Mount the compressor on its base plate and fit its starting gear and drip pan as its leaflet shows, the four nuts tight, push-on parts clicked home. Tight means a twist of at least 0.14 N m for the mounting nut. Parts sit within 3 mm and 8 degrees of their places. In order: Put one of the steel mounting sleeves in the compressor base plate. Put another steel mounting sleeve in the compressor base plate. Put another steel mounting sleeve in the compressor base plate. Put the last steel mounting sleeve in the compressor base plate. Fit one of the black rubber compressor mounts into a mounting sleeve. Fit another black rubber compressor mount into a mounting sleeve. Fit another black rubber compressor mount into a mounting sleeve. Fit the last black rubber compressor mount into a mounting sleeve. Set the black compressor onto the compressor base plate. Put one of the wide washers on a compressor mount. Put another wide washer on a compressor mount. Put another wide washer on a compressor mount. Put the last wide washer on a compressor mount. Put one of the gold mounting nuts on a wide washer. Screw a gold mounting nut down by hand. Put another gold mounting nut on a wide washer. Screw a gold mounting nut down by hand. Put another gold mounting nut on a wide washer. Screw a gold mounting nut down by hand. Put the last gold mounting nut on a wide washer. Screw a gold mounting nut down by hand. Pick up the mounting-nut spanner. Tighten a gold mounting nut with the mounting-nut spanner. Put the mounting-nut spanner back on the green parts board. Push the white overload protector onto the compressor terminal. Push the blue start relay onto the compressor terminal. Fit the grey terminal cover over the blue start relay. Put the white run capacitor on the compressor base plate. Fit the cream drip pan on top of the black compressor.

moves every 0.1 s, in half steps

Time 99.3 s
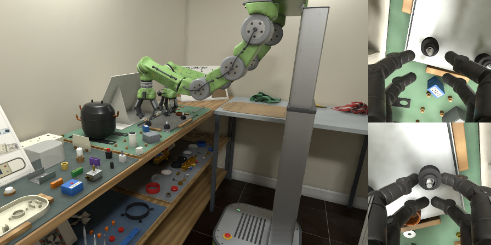C517 R479598619498600502423498564026t518480647i518522647m482509643r482491643e557546609 L455589566500600500599500483040t518528647i518472647m482472647r482528647e523547535

R503502501
hold
hold
Rt500505499i500492498
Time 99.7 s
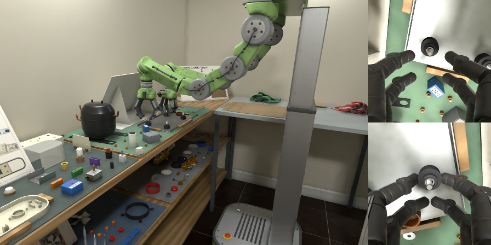C517 R479599619498600502423497564026t518480647i518522647m482509643r482491643e557546609 L455589566500600500599500483040t518528647i518472647m482472647r482528647e523547535

Rt500501500i500499500
Rt500499500i500501500m500501500r500499500
Rt500499499i500502500m500502500r500498500
Rt500498499i500502499m500503500r500497500
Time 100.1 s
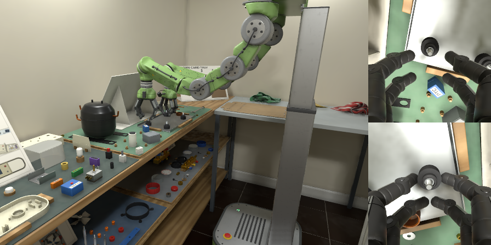C517 R479599619498600502423497564030t518477647i518523647m482509643r482491643e557546609 L455589566500600500599500483040t518528647i518472647m482472647r482528647e523547535

Rt500498499i500503499m500504500r500496500
Rt500493500i500507500m500513502r500487502
Rt500495500i500505500m500514503r500486503
Rt500497500i500502500m500512503r500487503
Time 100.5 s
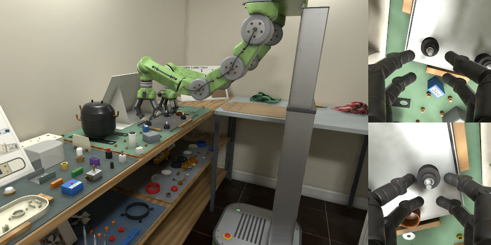C517 R479599619498600502423497564041t518472647i518529647m482520644r482481644e557546609 L455589566500600500599500483040t518528647i518472647m482472647r482528647e523547535

Rm500507502
Ri500499500m500504501r500496501
hold
Rr500498501
Rm500501500
hold
